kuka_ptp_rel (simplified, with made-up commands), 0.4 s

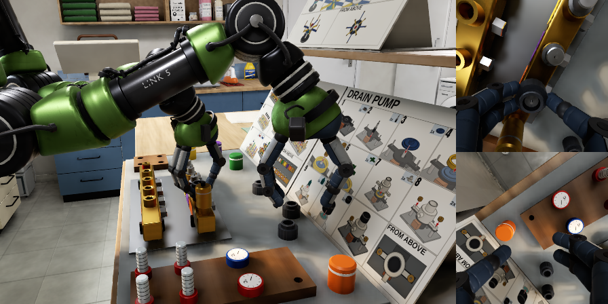R joints 8 18 98 -13 -78 -161, 618 -320 164, 0 0 -100, -88 47 0, 50, tips 0 -34 145, 12 33 147, -12 33 146. L joints -41 16 89 -34 -84 -122, 510 -70 93, -1 0 -100, 94 34 -1, 28, tips 0 24 145, 12 -22 146, -12 -21 146. Torso joints 735. Base. Camera 404 -755 377, 23 93 -30, 97 -25 -2

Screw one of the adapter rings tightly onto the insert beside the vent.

R: PTP_REL {A1 0.04, A2 0.02, A3 -0.07, A4 0.03, A5 0.04, A6 -0.02}
R: GRIP(50.2)
L: PTP_REL {A1 3.55, A2 -2.87, A3 3.74, A4 18.37, A5 10.53, A6 -30.97}
L: GRIP(14.2)
L: SET_thumb({thumb_x 0.0, thumb_y 15.5, thumb_z 5.9})
L: SET_index({index_x 0.0, index_y -12.5, index_z 4.3})
L: SET_middle({middle_x 0.0, middle_y -12.6, middle_z 4.3})
